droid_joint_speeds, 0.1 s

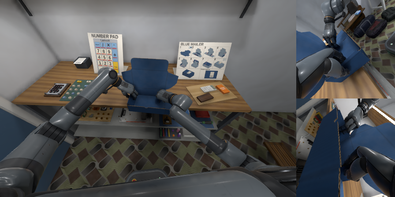R joints 4 38 -31 119 12 -42 -7, 569 -144 903, 55 -11 -83, 58 76 28, 0, tips 11 40 121, 24 51 124, 6 53 126, -14 43 56. L joints 42 34 -34 90 79 -79 -61, 591 74 917, 17 -1 -99, 19 98 2, 17, tips 17 -43 124, 26 -77 124, 6 -76 125, -13 -42 57. Torso joints 682. Base. Head -6 49. Camera 123 -7 1433, 65 -7 -76, -10 -100 0

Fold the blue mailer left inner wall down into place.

[0.00, 0.00, 0.00, 0.01, 0.00, 0.00, 0.00, 1.00, 0.000, 0.000, 0.000, 0.000, 0.000, 0.000, 0.000, 0.000, 0.000, 0.000, 0.000, 0.000, 0.00, 0.00, 0.00, 0.01, 0.00, 0.00, 0.01, 1.00, 0.020, -0.100, -0.050, -0.011, 0.056, -0.015, 0.000, 0.055, -0.023, 0.000, 0.000, -0.020, 0.000, 0.000, 0.000, 0.00, 0.00, 0.00]
